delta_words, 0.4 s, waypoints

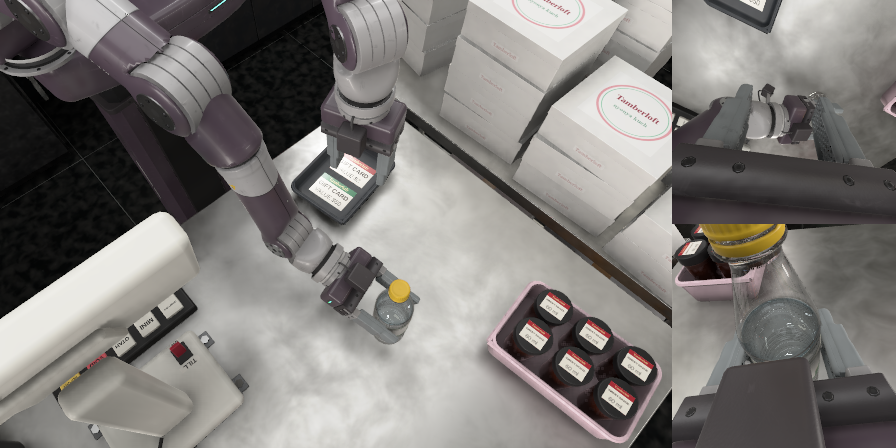R 92 719 218, 79 37 -49, -53 0 -85, 63. L 27 536 385, 0 100 0, 91 1 -42, 60. Camera 811, -1 88 47, 100 1 0

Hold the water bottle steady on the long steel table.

R up 1 tipaway 0 close 9 L right 0 cw 1
